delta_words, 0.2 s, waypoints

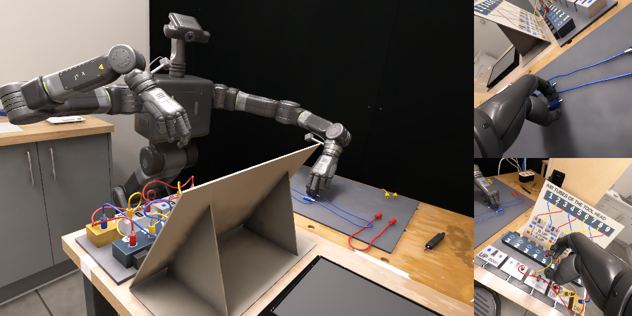R -142 203 726, 15 97 21, 82 0 -58, 27, tips 15 26 124, 24 68 125, 6 68 125, -10 40 66, -21 39 60. L 310 412 924, 0 100 1, 59 0 81, 22, tips 15 -28 124, 24 -65 125, 6 -65 125, -10 -40 66, -21 -39 60. Base. Camera 1292, 3 32 95, 100 -8 0

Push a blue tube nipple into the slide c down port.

R right 0 close 1t500500500i500500500m500500500r500500500l500500500 L right 0 close 5t500496500i500504500m500504500l500500500 B500500500
